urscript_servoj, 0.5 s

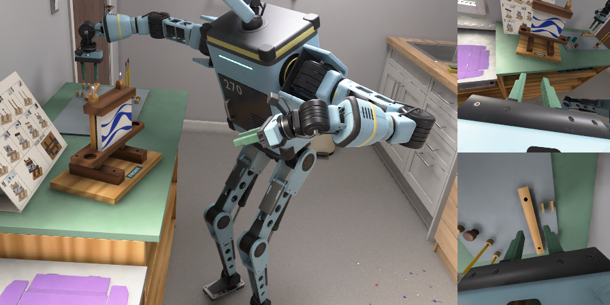R joints 123 90 -109 60 -85 82 -82, 331 -766 93, 0 0 -100, 78 -62 0, 40. L joints 144 104 -115 130 126 -49 -45, 390 313 249, 43 -75 -49, -87 -50 0, 32. Torso joints 433. Base. Camera 1156 1114 765, -60 -66 -45, -77 64 8
servoj([2.1453, 1.5762, -1.8976, 1.0493, -1.4909, 1.4256, -1.4302]) # right
rq_move(163) # right
servoj([2.5216, 1.8156, -2.0118, 2.2625, 2.2029, -0.8624, -0.7894]) # left
rq_move(181) # left
set_torso([0.433])
set_base([0.000, 0.000, 0.0000])

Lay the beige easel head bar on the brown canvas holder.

servoj([2.0464, 1.5652, -1.9587, 0.9967, -1.3915, 1.2965, -1.4991]) # right
